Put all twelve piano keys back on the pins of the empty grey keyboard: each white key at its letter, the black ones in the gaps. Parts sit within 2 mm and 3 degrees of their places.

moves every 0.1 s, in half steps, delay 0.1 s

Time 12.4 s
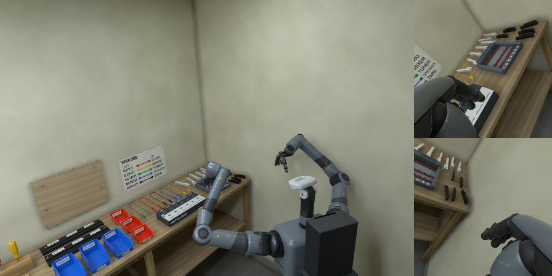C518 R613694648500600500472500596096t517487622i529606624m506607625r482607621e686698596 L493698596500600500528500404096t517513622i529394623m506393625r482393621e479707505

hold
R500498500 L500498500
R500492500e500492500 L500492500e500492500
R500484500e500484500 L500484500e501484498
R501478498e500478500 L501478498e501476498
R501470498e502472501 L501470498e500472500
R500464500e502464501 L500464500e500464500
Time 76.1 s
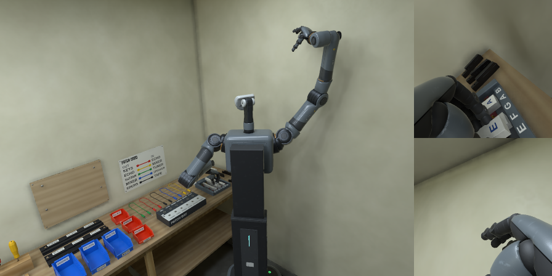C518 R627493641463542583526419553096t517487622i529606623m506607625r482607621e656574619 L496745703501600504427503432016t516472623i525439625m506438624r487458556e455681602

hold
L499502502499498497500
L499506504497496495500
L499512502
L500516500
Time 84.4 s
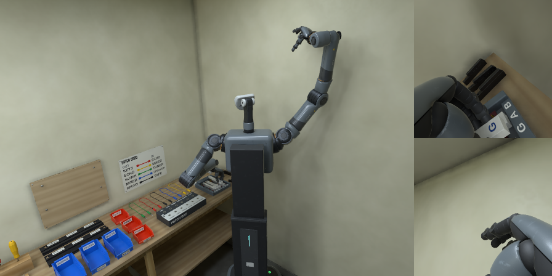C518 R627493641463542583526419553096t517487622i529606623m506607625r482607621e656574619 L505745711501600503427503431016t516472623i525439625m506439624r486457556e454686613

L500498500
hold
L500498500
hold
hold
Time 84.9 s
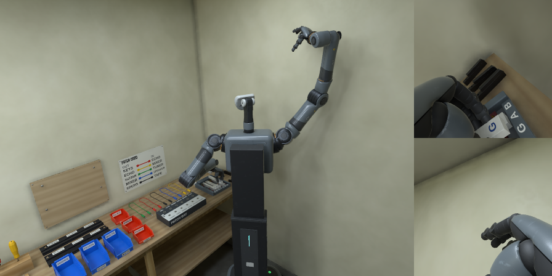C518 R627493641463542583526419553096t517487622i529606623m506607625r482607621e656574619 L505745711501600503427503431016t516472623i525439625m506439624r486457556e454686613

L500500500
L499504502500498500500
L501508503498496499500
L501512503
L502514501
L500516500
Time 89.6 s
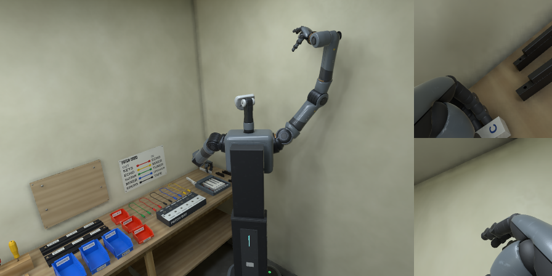C518 R627493641463542583526419553096t517487622i529606623m506607625r482607621e656574619 L482758786502600502429503430020t517475624i525439625m506438625r487459567e470686686

L500482500t503471489i499514494m500513494
L500460500i499515494r500500497
L501434492t503472490i499516494m500513494r500500497
L501416479
L501422452500502500500r500500497
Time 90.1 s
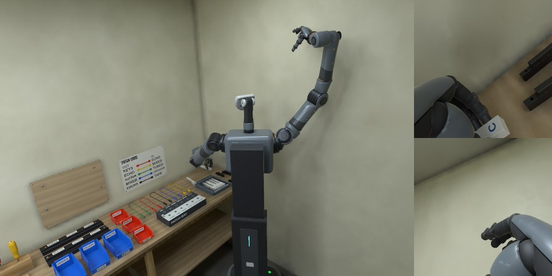C518 R627493641463542583526419553096t517487622i529606623m506607625r482607621e656574619 L482745785502600502429503430016t517472623i525440625m506438624r487459562e463685681

L504440425
L505466405r500500497
L505486396
L506498394
L506500394r500499498
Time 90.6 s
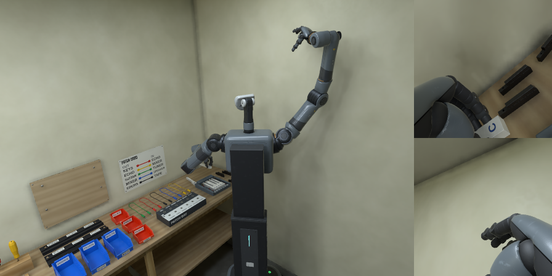C518 R627493641463542583526419553096t517487622i529606623m506607625r482607621e656574619 L484736760501600503428503431016t517472623i525440625m506438624r487459558e450687656

L506502394e483502399
L506502394
L505502396r500499499
L506502394
L505500396500500500500
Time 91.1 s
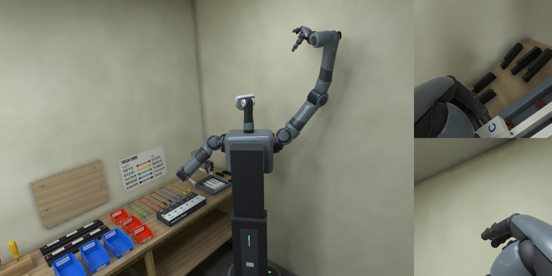C518 R627493641463542583526419553096t517487622i529606623m506607625r482607621e656574619 L485736731502600503428503431016t517472623i525440625m506438624r486458556e447685628

L506500394
L506502394
L505506398
L505518405
L506530413e532468422
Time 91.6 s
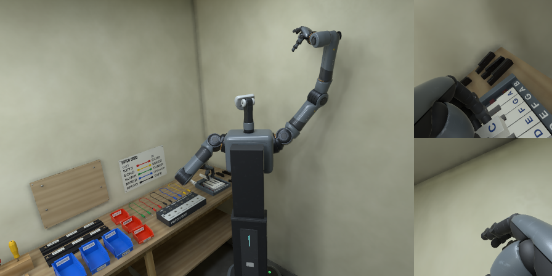C518 R627493641463542583526419553096t517487622i529606623m506607625r482607621e656574619 L487738703501600503428503431016t517472623i525440625m506438624r486458556e451675601

L505538442
L502538475
L500526494
hold
hold
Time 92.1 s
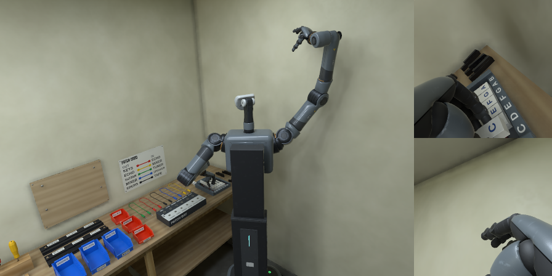C518 R627493641463542583526419553096t517487622i529606623m506607625r482607621e656574619 L488745695502600503428503431016t517472623i525440625m506438624r486458556e455674595

hold
L501504498499496502500
L502510501499494504500
L502514501501496504500
L502516501
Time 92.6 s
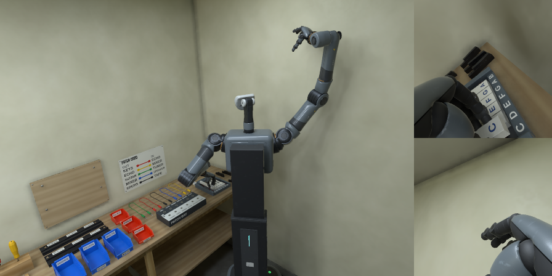C518 R627493641463542583526419553096t517487622i529606623m506607625r482607621e656574619 L488747695500600502430501429016t517472623i525440625m506438624r486458556e456675595

L500516500
L499514502t505472490
hold
L500502500
hold
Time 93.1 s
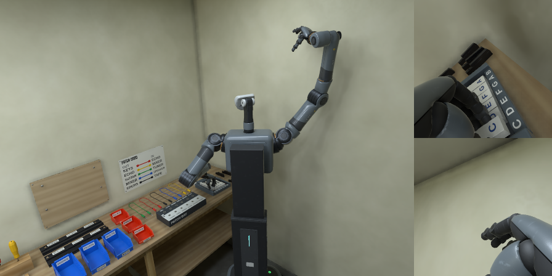C518 R627493641463542583526419553096t517487622i529606623m506607625r482607621e656574619 L488750695499600502430501429016t517472623i525440625m506439624r486458556e457676595

hold
Lt502485496i499508498m500507498
L500498500t499500500i500501500m500501500
L500496500t500501500i500499500m500499500
L500494500t500501500i500499500m500499500
L500478500t501501499i500498499m500498499
L494462506t500502500i500497500m500497500
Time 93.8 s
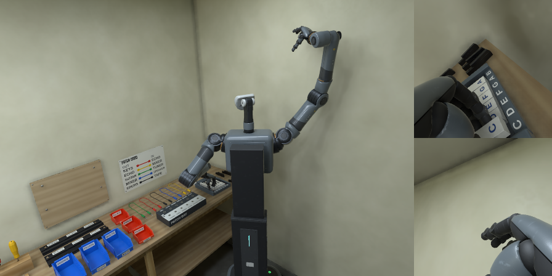C518 R627493641463542583526419553096t517487622i529606623m506607625r482607621e656574619 L488749695499600502430501429021t517474624i525438625m506437625r486458556e457675595

L471464530498502499500t500508500i501489500m500491500r500501504
L445478557498506499500m500491500r500502506
L430490576501508498500t500504500r500502508e457512572
L426496583501508498500e464514576
L424498582499508497500t500499500r500500504e468514582
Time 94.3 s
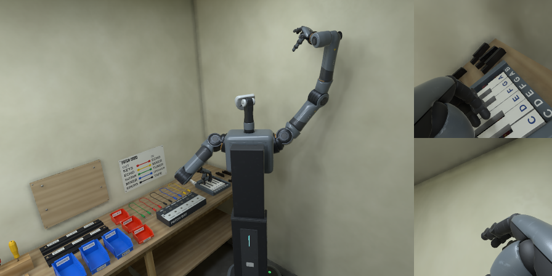C518 R628493641463542583526419553096t517487622i529606623m506607625r482607621e656574619 L478742706500600502427501431037t517481623i526427625m506428625r487460562e449675604

L424498580500508500500e471510585
L429502579500508500500r500500502
L430506578501508498500
L433522573501508498500
L441538562500506500500
